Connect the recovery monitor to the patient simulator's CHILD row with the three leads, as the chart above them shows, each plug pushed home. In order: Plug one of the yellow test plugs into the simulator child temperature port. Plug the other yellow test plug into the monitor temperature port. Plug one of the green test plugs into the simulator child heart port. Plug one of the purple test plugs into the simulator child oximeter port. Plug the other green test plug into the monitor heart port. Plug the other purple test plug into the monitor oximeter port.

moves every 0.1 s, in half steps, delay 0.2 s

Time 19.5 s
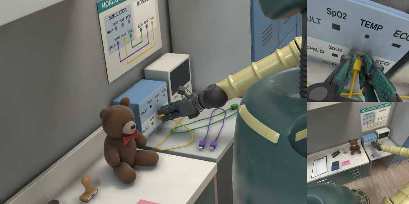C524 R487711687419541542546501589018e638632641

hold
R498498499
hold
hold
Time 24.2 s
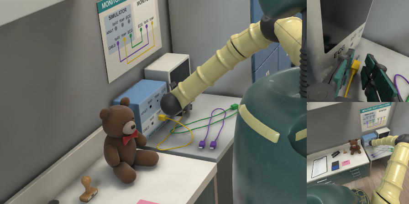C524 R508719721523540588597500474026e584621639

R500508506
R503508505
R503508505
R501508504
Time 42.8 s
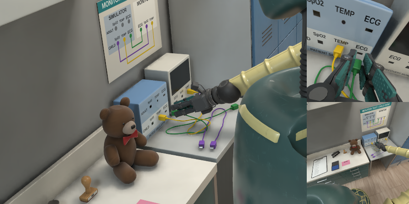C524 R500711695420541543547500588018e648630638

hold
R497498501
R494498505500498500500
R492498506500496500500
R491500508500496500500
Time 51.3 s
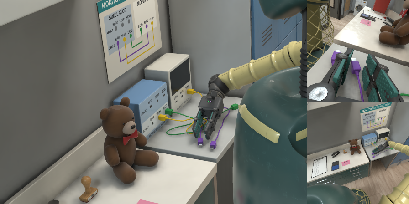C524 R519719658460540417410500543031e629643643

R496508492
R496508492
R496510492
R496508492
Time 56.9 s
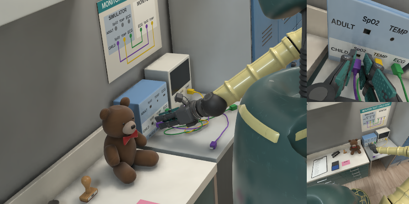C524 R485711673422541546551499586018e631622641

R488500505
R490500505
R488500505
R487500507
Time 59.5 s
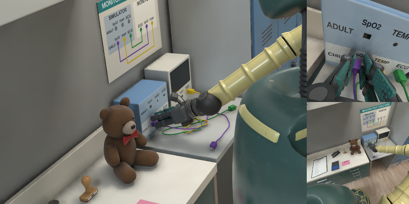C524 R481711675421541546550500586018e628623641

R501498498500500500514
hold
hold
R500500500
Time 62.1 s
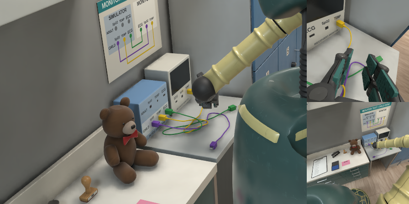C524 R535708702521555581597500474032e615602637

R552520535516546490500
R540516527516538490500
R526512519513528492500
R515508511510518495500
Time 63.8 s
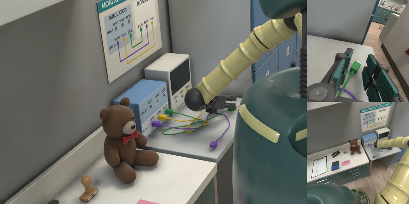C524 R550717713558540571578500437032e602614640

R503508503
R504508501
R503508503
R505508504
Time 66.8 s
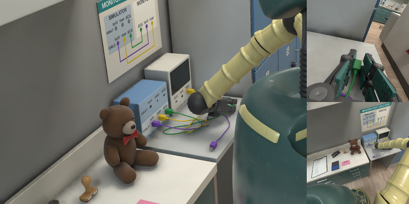C524 R552721715557540571578500437018e603617641

R485462493489480507500
R480462496487472507500
R476468497485462508500
R467476498485452508500
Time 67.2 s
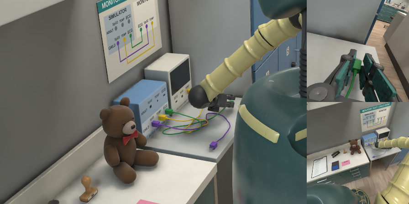C524 R550714714548546574584499446018e610609639

R465480499487448507500
R461482498491446503500
R456486499493444502500
R454488500497444501500
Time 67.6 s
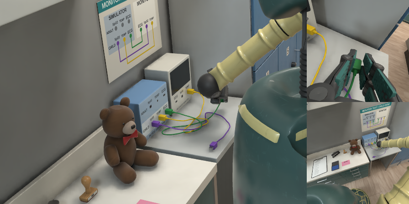C524 R542709713519556581598499478018e624603637

R456492501499444502500
R454494500499442502500
R453498502499442502500
R453502502499444502500
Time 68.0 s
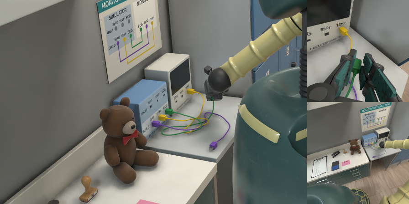C524 R533707714485557580598499519018e634603635

R451504501501444503500
R453506504505444506500
R455510503510446509500
R457514503510448514500
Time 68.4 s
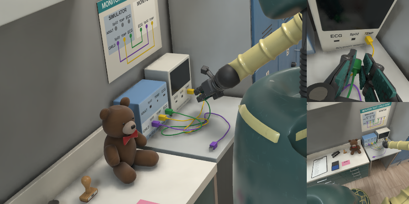C524 R522707715453557568582500557018e640607635

R465516506512454514500
R473514506512462514500
R482510505508474513500
R491508503505484510500
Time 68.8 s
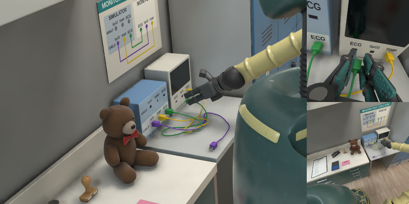C524 R513710716428547550557500582018e649628637

R496504501504492508500
hold
R501500498500498500500
hold
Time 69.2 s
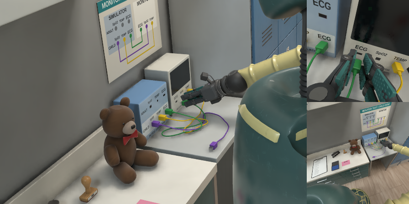C524 R511711716420541544548500588018e653639637

hold
hold
R495498503
R490498505500498500500
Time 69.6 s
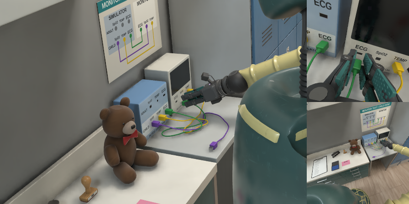C524 R512712716420541543547500588018e653639637

R488498505
R490498505500498500500
R492498506500498500500
R490498505
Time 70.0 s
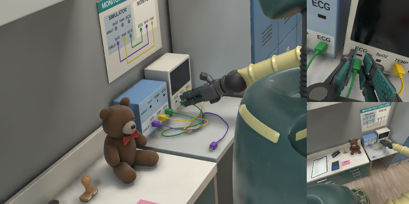C524 R510711717419541542546500589018e651639638

R488500505
R488500505
R490500505
R491500503
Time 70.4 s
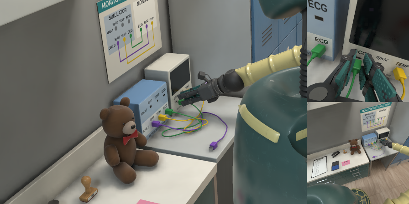C524 R507711719419541542546500589018e649639639

R488500505
R486500506
R484500505
R483500507
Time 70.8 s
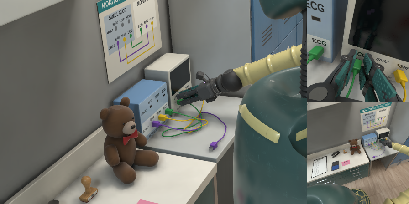C524 R506711720419541541546500589018e647638639

R481500509
R481500509
R476500511
R471500512502500501500
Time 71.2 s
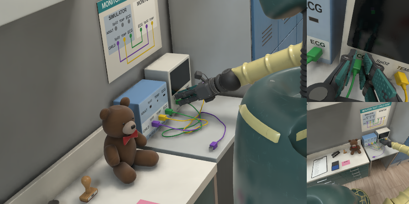C524 R505711720419542541545500589018e645638640

R496502501502500501500 B500500500
R496500499
R498500499
hold
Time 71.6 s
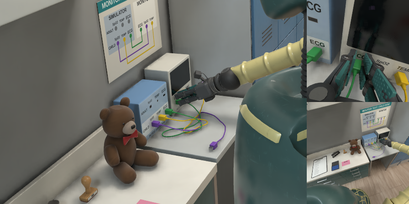C524 R505711720419542541546500589018e646638639

hold
R496500501
R496498499
R499498496
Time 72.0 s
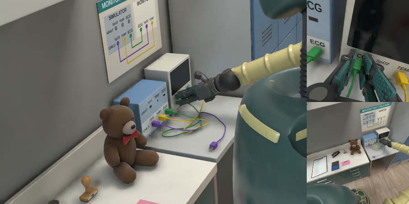C524 R505711720419542541546500589018e645638639

R502498494
hold
hold
R499498497500500500500
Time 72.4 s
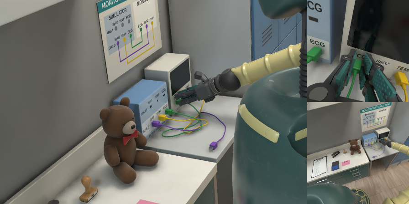C524 R505711720419542542546500589018e646638639

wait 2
R501498498
hold
R501498498500500500515
R501498498500500500511
hold
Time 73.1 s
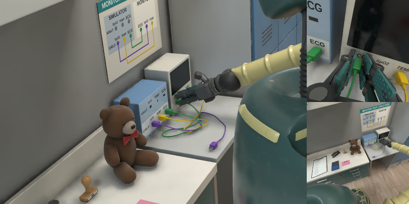C524 R505711720419542542546500589018e646638639

hold
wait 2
R506494495
R511488493500498500500
R514480490
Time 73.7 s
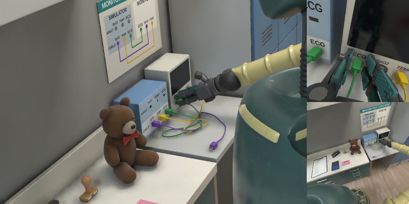C524 R506711720419542542546500589029e647638639

R517474485499494497500
R524474472497486491500
R530474459494478486500
R534484439493470481500
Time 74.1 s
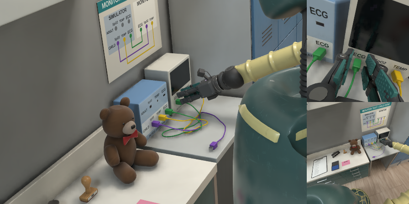C524 R509707717418543539543500590029e650630637

R539494424493462481500
R542500406497454484500
R547506397497450489500e540482481
R548510387498448493500e545500483
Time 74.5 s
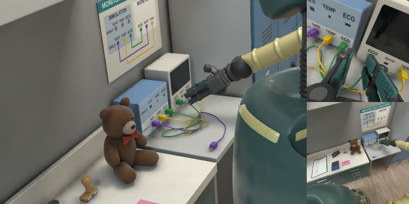C524 R517704703417554517520499598029e654616633

R545512384499448497500e547516485
R541514383498448499500e544522487
R540518385497448503500
R536520392495448509500
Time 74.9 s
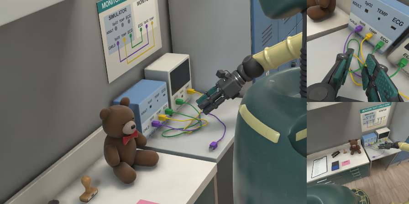C524 R527706679419557486483499599029e664618629

R529524400492450512500
R520526418489458515500
R510522436489466515500
R504516459489476513500
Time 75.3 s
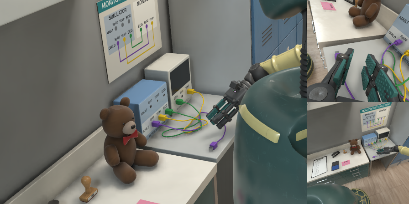C524 R534711657426551456449500586029e668626629

R499510477491484510500
R499506489
hold
R499500497
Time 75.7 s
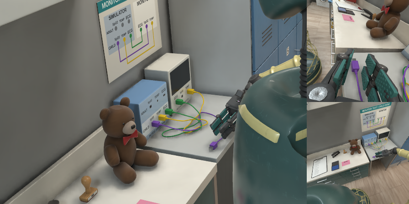C524 R535714649429541442437500577029e666631631

hold
hold
hold
hold
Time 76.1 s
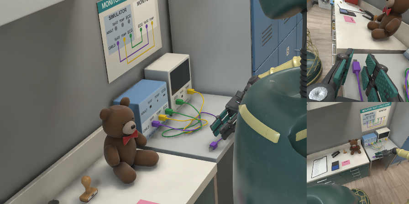C524 R535714649430541442436500577029e666631631

R498500499
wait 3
R499502497
R495506496e499512502
R493508496e497512503
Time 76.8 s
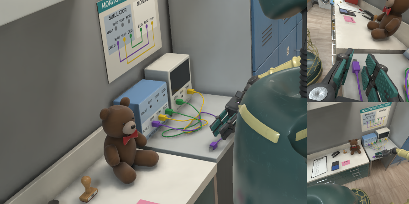C524 R534715649430541442436500577029e666631631

R493508496
R493508496
R493508496
R492508498
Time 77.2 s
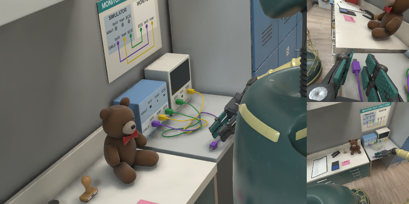C524 R533716648430541442436500577029e665633632

R493508496502498501500
R493508496
R495508496500500500500
R495508494
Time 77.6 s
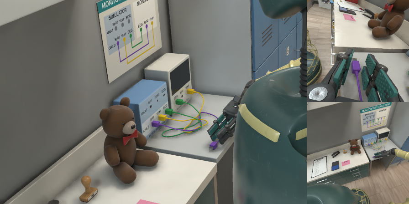C524 R532719647430541441436500577029e663634633

R495508494
R494508494
R494508494
R494508494
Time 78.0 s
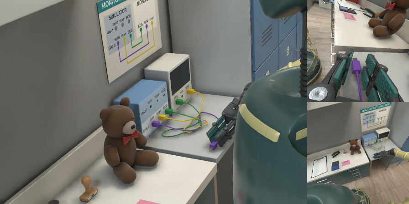C524 R531720647430541442436500577029e662635633

R493508496
R493510496
R498500499
hold
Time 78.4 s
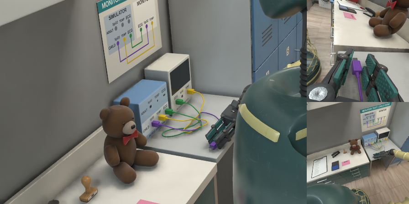C524 R530722646430541442436500577029e661635634

hold
R501500498
hold
hold
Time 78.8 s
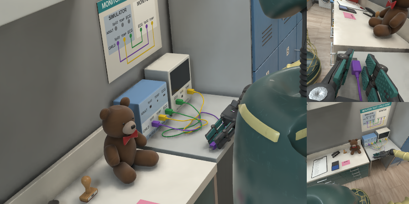C524 R530722646430541442436500577029e661635634

R498500499500500500471
hold
R501500498
R501500498
hold
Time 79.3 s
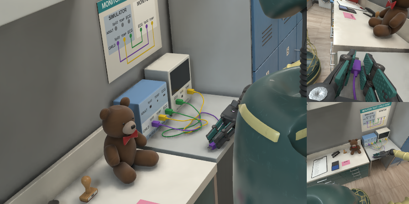C524 R530722646430541442436500577018e662635634

hold
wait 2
R500494500
R501486503
R504472508503504497500
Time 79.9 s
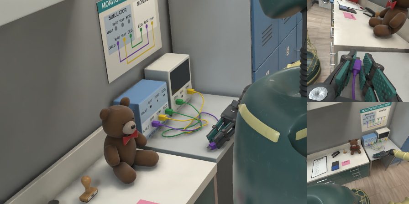C524 R530721646430541442436500577018e662635634

R503460516504510493500
R502448534507518490500
R498446552509526484500
R493448575510536482500e514444483
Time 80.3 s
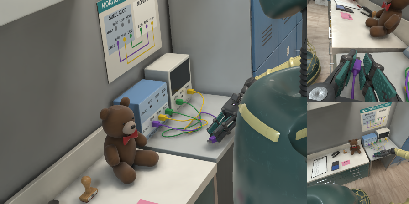C524 R531712652427547451444500583018e665628631

R489454595509542484500
R487464609507546490500
R484472619504548493500
R481484622501548496500
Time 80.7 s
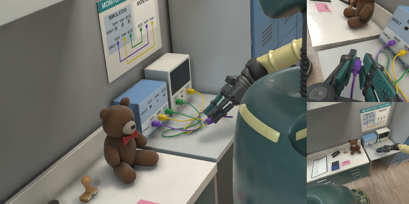C524 R529703670422556474468500595018e665617629

R480492624503548499500e469492511
R480500624501548503500
R478508623503548505500
R475520618503548509500
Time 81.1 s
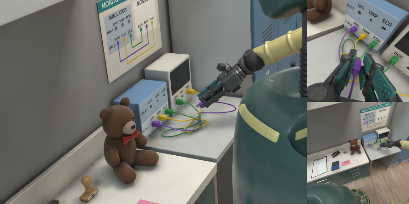C524 R525701697418557502502500600018e659614631

R474528609506548514500
R476534591507542517500
R478534569509536519500
R484528543507526517500
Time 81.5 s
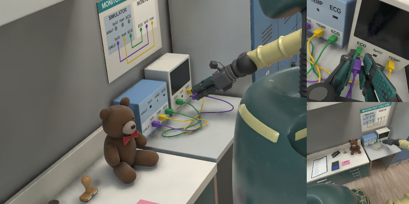C524 R520706721418549530535500594018e652625636

R493520523507516513500
R498510508505508506500
hold
R499500497
